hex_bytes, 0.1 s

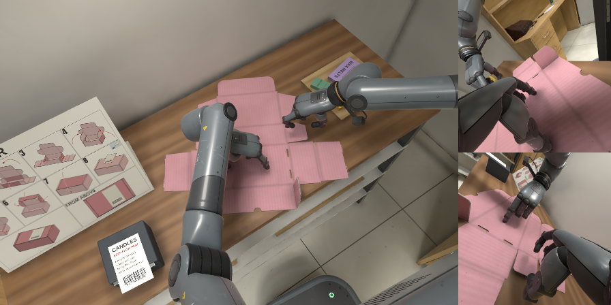R 150 819 524, -11 99 2, -99 -11 11, 28, tips 17 16 108, 27 77 109, 6 44 75, -13 40 67. L -10 842 418, 1 100 0, -100 1 -5, 64, tips 17 9 121, 28 -100 125, 6 -44 75, -13 -40 67. Base. Camera 858, -7 88 48, 100 7 0

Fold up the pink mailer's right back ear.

7FA7F989B7FB7FD7E4B5D8008008008008008008008008008008008008008008008008008007D5800800800800800800800800800800800800800800800
